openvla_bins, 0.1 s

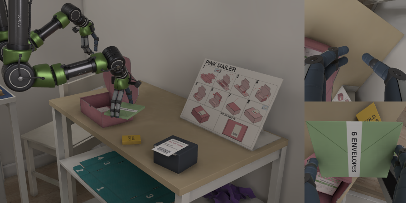R -120 27 1541, 0 94 35, -36 32 -87, 126, tips 0 -81 143, 12 78 144, -12 76 146. L -305 -263 1912, 19 86 47, 48 -50 72, 25, tips 0 22 145, 12 -20 147, -12 -21 147. Base. Camera 1481, 0 -94 -35

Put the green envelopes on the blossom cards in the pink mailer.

120 124 137 128 107 120 253 128 128 128 128 128 128 128 128 128 128 128 128 128 128 128 52 128 128 128 128 128 128 128 128 128 128 128 128
